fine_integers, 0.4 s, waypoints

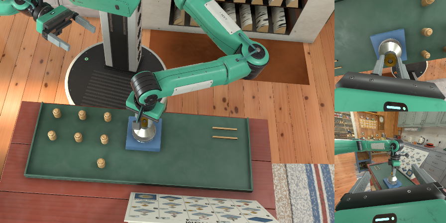R 408 39 317, 35 93 -7, 91 -32 25, 110. L 538 281 126, -1 0 -100, -20 -98 0, 31. Base. Camera 1094 403 1233, -48 -5 -88, -22 97 7
40825,3850,31707,-14343,-12918,-15950,11000,53792,28097,12551,31249,-3219,-109,3093,0,0,0

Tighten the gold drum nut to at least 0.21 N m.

40797,3897,31709,-14334,-12919,-15960,11000,53847,28089,12608,26917,-16062,8,0,30,0,0
